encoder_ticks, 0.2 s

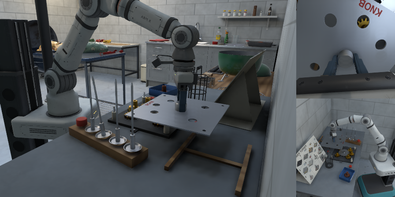R joints 24 32 81 0 67 -30, 607 -248 102, 0 0 -100, -10 100 0, 39. Torso joints 377. Base. Camera 565 -950 356, -9 94 -31, 99 10 1
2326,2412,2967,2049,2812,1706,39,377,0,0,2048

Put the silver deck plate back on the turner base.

2310,2339,3078,2050,2777,1721,29,377,0,0,2048
